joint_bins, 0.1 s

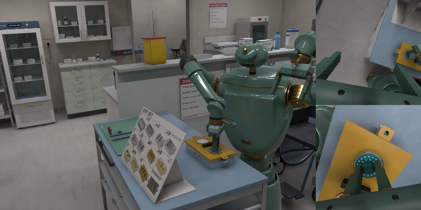R joints 141 6 -133 106 141 -58 167, 455 -41 82, 0 -1 -100, 98 18 0, 26. L joints 143 57 -84 105 152 -121 73, 477 262 389, 41 -17 -89, -38 -93 1, 110. Torso joints 230. Base. Camera 1574 504 679, -75 -60 -29, -61 79 -5

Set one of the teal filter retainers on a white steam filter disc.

128 128 128 128 128 128 128 92 128 128 128 128 128 128 128 255 128 128 128 128
